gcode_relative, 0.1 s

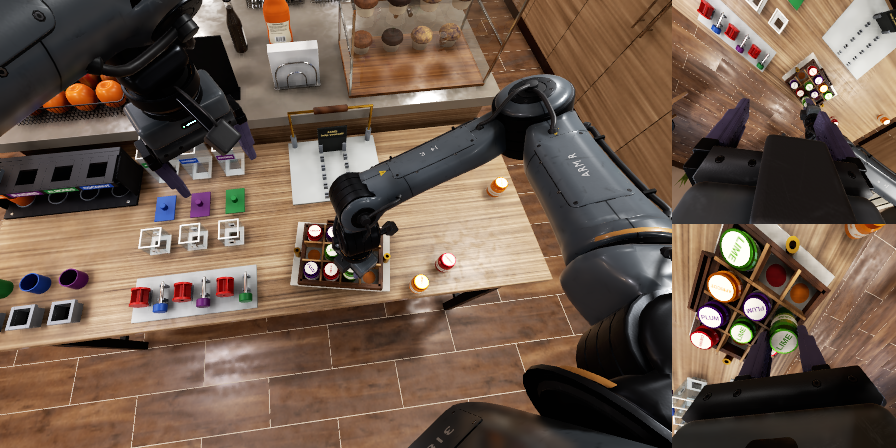R 351 -194 877, 0 0 -100, -100 -7 0, 38. L 508 -49 1244, 0 0 -100, 0 -100 0, 94. Base. Camera 207 -36 1605, 32 -24 -91, -60 -80 0

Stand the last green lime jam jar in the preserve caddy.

T1 G91 G1 X-0.1 Y0.1 Z-3.4 A0.0 B0.0 C0.0 S28.0
